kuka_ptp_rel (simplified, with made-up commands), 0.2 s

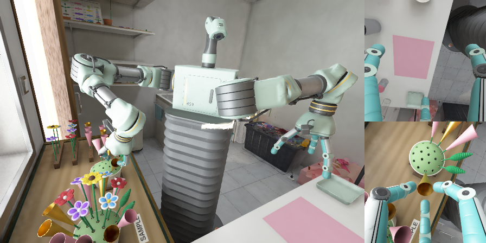R joints 100 26 -117 107 -121 121 78, 407 -223 210, -24 -49 -84, -77 63 -15, 34, tips 0 -26 146, 21 12 146, -21 12 146. L joints 94 -11 72 139 30 124 97, 255 402 325, 0 0 -100, 0 -100 0, 142, tips 0 82 147, 71 -41 147, -71 -41 147. Torso joints 450. Base. Camera 837 201 591, -87 -33 -36, -38 92 8

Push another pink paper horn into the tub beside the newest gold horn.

R: PTP_REL {A1 2.17, A2 10.10, A3 1.50, A4 5.87, A5 -0.51, A6 -1.72, A7 2.51}
R: GRIP(46.9)
L: PTP_REL {A1 0.03, A2 -0.02, A3 -0.03, A4 0.07, A5 -0.02, A6 -0.04, A7 -0.04}
